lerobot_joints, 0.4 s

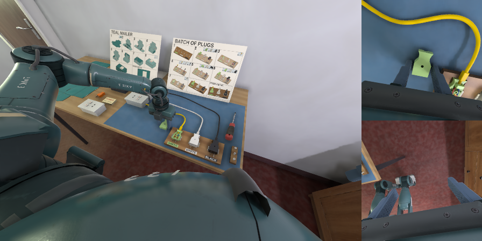R joints -6 111 12 126 110 -82 37, 329 -350 201, 0 0 -100, 0 -100 0, 110. L joints 94 54 -116 109 -95 68 -125, 422 254 17, 0 0 -100, 1 -100 0, 43. Torso joints 355. Base. Head 23 49. Camera 101 30 480, 61 26 -75, 39 -92 0
{"right_j1.pos": -5.6, "right_j2.pos": 111.0, "right_j3.pos": 11.5, "right_j4.pos": 125.7, "right_j5.pos": 110.2, "right_j6.pos": -82.2, "right_j7.pos": 37.4, "right_grip.pos": 100, "left_j1.pos": 94.4, "left_j2.pos": 54.4, "left_j3.pos": -115.6, "left_j4.pos": 109.0, "left_j5.pos": -95.0, "left_j6.pos": 68.4, "left_j7.pos": -124.6, "left_grip.pos": 40, "t1.pos": 355.2, "forward.pos": 0.0, "left.pos": 0.0, "turn_left.pos": 0.0, "pan.pos": 22.9, "tilt.pos": 48.6}

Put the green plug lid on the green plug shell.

{"right_j1.pos": -5.6, "right_j2.pos": 111.0, "right_j3.pos": 11.5, "right_j4.pos": 125.7, "right_j5.pos": 110.2, "right_j6.pos": -82.2, "right_j7.pos": 37.5, "right_grip.pos": 100, "left_j1.pos": 94.4, "left_j2.pos": 54.4, "left_j3.pos": -115.6, "left_j4.pos": 109.0, "left_j5.pos": -95.0, "left_j6.pos": 68.4, "left_j7.pos": -124.6, "left_grip.pos": 5, "t1.pos": 355.2, "forward.pos": 0.0, "left.pos": 0.0, "turn_left.pos": 0.0, "pan.pos": 22.8, "tilt.pos": 48.6}
